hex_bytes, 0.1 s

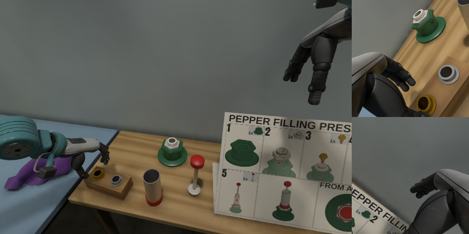R 258 125 304, 0 100 0, 23 0 97, 96, tips 15 -12 123, 21 106 124, 4 106 125. L -255 406 321, 0 100 0, -55 0 -84, 49, tips 15 -14 125, 21 -79 126, 4 -79 126. Base. Camera 497, 0 56 83, 100 0 0

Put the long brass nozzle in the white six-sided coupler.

8008008008008008000008008008008008008008008008007F980586780080080088E7F485680D7F97D080D8077F480D800800800
